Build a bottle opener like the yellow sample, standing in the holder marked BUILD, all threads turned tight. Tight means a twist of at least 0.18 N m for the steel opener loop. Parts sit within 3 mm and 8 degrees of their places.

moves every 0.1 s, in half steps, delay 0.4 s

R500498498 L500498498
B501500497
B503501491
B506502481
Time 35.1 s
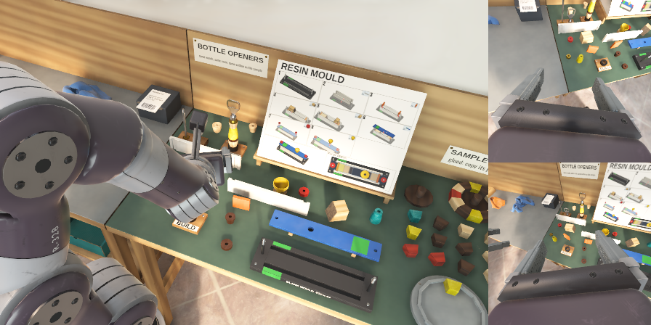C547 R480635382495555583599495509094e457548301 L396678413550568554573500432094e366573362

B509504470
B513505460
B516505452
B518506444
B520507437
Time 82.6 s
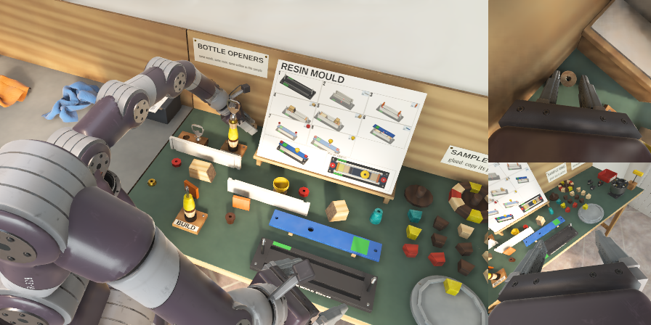C547 R535655324568555548560495420094e454568301 L512734513564576512518500402038e452646459

hold
hold
hold
L495492497
L476470492
L453446487
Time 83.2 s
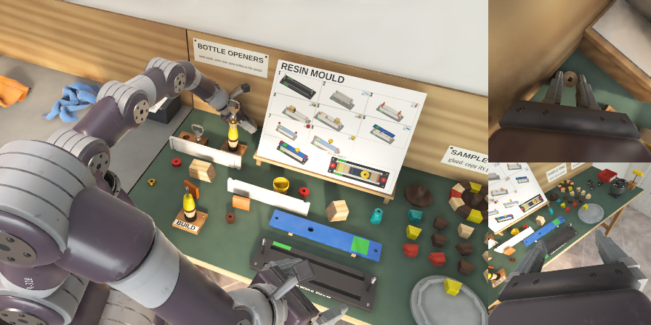C547 R535655324568555548560495420094e454568301 L512734514564576512518499402028e452646459

L430430477500506500500
L418426467500512500500
L414432453500516500500
L414442443498518500500
L414450433498520500500
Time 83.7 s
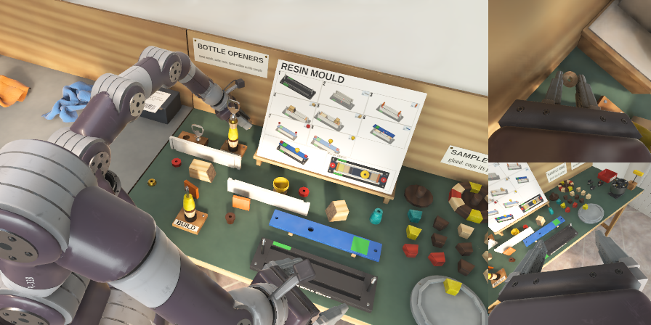C547 R535655324568555548560495420094e454568301 L505728512565575512518500402028e449638459

L416456424498520500500
L421460415498520500500
L426464408498520500500
L433466403498520500500
L440470397498520500500
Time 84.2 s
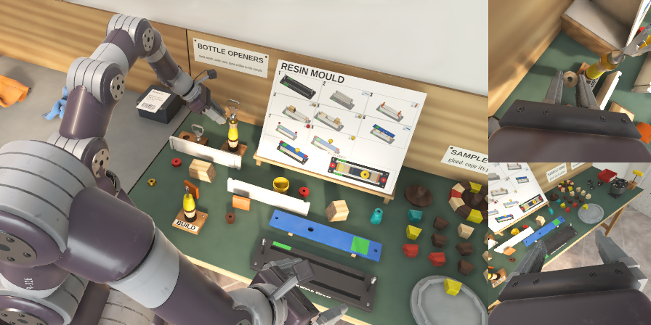C547 R535655324568555548560495420094e454569301 L483712499566575504505501400028e436616457

L445472392498520500500e469448467
L453474389498518500500
L460476387498520500500
L468480384498520500500
L475480381498520500500
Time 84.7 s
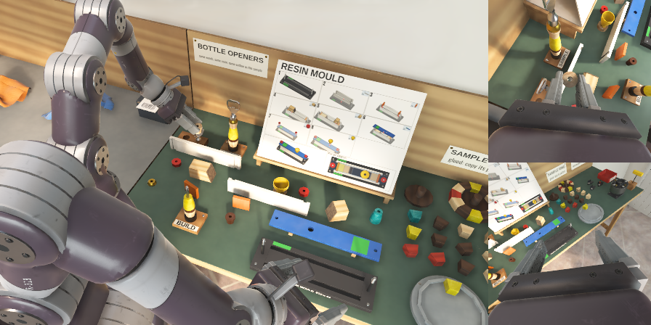C547 R535655324568555548560495420094e454569301 L466704476565575493489501401028e425601448

L481480379498520500500
L489482380498520500500
L495484379498518500500
L502486384498518500500
L507486397498516500500
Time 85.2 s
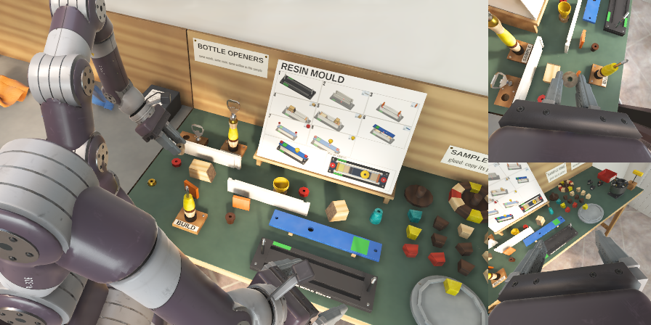C547 R535655324568555548560495420094e455568301 L457699447563575483473501404028e419590438

L506492436498512500500
hold
hold
L500498500
L504498497
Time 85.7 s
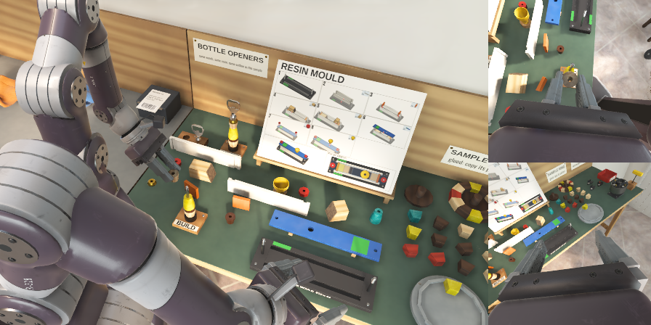C547 R535655324568555548560495420094e455568301 L457695418560576474459500409028e421583424

L517500493
L533502490
L539502489
L537502489
L521506494
